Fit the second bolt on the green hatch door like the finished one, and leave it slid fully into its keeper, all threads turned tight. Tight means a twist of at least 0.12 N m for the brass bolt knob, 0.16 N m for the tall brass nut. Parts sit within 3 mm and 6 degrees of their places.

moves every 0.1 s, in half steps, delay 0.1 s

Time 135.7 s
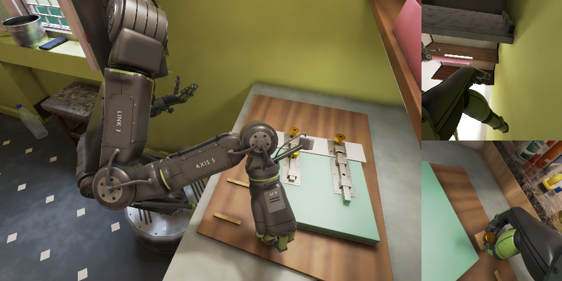C546 R533624298502600500528500404018t515530624i524563625m506563624r491540559l479540554e453598313 L466638478546428551424497564096t515512623i521394624m504394625r487393622l472396602e401608502

R501492503498500499500t501510497i499493498m500497499
R501478503496500495500i499494498r499501499l500501499
R504458505493498493500t501509498l500501499
R508438510489494488500m500497499r499502499e502488487
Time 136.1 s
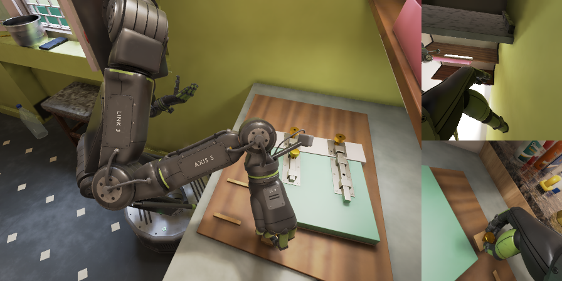C546 R534621299504600498528497404018t515530624i524563625m506563624r490541557l478541552e452598313 L466638478546428551424497564096t515512623i521394624m504394625r487393622l472396602e401608502

R528438523484478484500e505482482
R559458544481456485500e510480478
R584480561482438488500e518478476
R594492568482430491500e526474472
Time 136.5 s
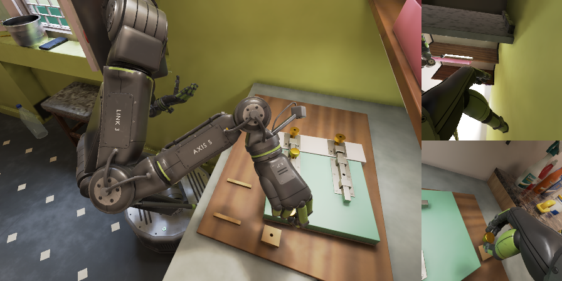C546 R543610305517598489549482415019t515529624i524563625m506563624r490542556l478541551e454594310 L466638478546428551424497564096t515512623i521394624m504394625r487393622l472396602e401608502

R598498570486426496500e539468466
R602500570490424501500e556458463
R603498569493424507500e574446460
R605498570496424514500e596428460
